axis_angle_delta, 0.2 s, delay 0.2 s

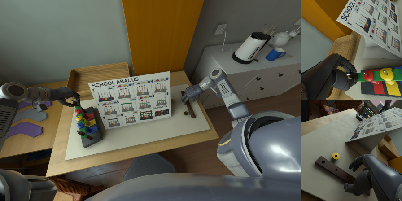R 445 -351 44, 0 0 -100, 1 100 0, 44, tips 15 17 125, 23 76 126, 6 77 125, -10 40 66, -21 39 60. L 499 340 156, 0 0 -100, -66 75 -1, 9, tips 15 -34 124, 24 -58 125, 6 -59 125, -10 -43 56, -22 -41 51. Base. Head -11 57. Camera 102 -13 689, 53 -11 -84, -20 -98 0

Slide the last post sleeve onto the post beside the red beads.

right position: 0.0 0.0 -1.8; gripper: 2.6; thumb: 0.0 0.9 0.0; index: 0.0 -1.2 0.0; middle: 0.0 -0.9 0.0; ring: 0.0 0.0 0.0; little: 0.0 0.0 0.0
left position: 0.0 0.0 1.5; gripper: 1.7; thumb: 0.0 0.5 0.0; index: 0.0 -0.5 0.0; middle: 0.0 -0.5 0.0; ring: 0.0 0.0 0.0; little: 0.0 0.0 0.0
base: 0.0 0.0 0.0
head: -0.2 0.0
